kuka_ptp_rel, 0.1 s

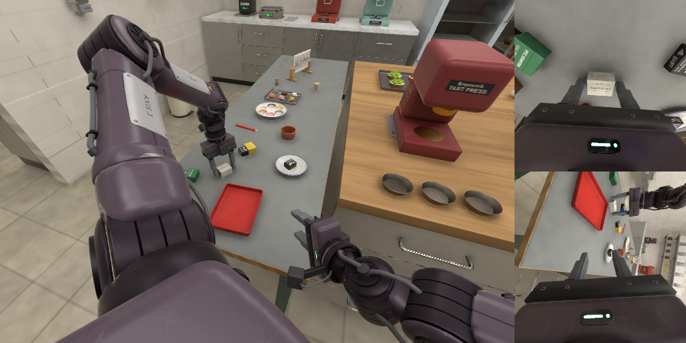R joints 108 3 -118 116 -3 -25 -159, 331 257 132, 18 86 -48, 10 47 88, 45. L joints -18 116 -33 79 -40 46 4, 323 633 18, 2 -21 -98, 100 5 1, 62. Torso joints 690. Camera 100 74 557, 40 61 -68, 84 -55 0

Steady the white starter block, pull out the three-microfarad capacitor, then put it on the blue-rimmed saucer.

L: PTP_REL {A1 0.64, A2 0.77, A3 -0.55, A4 -0.17, A5 -0.37, A6 1.00, A7 -0.29}
L: GRIP(59.0)
